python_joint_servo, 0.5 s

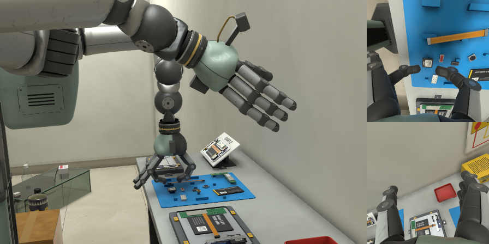R joints 75 126 -64 143 -38 -12 -131, 441 -486 1188, 86 -9 -50, -29 -90 -33, 126, tips 0 -75 145, 23 74 147, 0 74 147, -23 74 147. L joints 95 5 -111 112 -70 -3 8, 371 -23 882, 0 0 -100, 99 -12 0, 27, tips 0 23 129, 23 -99 133, 0 -22 131, -23 -99 133. Torso joints 761. Base. Camera 82 -1180 1298, 27 94 -20, 96 -28 -4
right.servo_j([1.311, 2.196, -1.117, 2.494, -0.662, -0.214, -2.284])
right.gripper.move(0.126)
right.move_thumb(0.000, -0.075, 0.145)
right.move_index(0.023, 0.074, 0.147)
right.move_middle(0.000, 0.074, 0.147)
right.move_ring(-0.023, 0.074, 0.147)
left.servo_j([1.652, 0.090, -1.929, 1.957, -1.214, -0.054, 0.147])
left.gripper.move(0.027)
left.move_thumb(0.000, 0.023, 0.129)
left.move_index(0.023, -0.099, 0.133)
left.move_middle(0.000, -0.022, 0.131)
left.move_ring(-0.023, -0.099, 0.133)
torso.move(0.761)
base.move(0.000, 0.000, 0.000)

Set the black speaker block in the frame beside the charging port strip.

left.servo_j([1.633, 0.083, -1.944, 1.944, -1.204, -0.074, 0.140])
left.gripper.move(0.028)
left.move_thumb(0.000, 0.024, 0.129)
left.move_index(0.023, -0.103, 0.129)
left.move_middle(0.000, -0.022, 0.130)
left.move_ring(-0.023, -0.103, 0.129)
